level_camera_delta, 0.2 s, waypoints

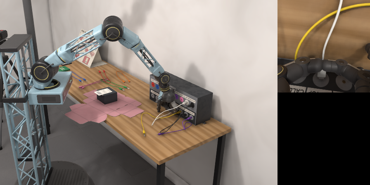R 218 1077 2013, 24 96 10, -63 7 78, 0, tips 0 -13 155, 30 93 178, 0 5 155, -30 85 180. Base. Camera 1112, 0 42 91, 100 0 0

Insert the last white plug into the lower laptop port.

R506501510499498498501t500514490i500498500m500482484r500506497
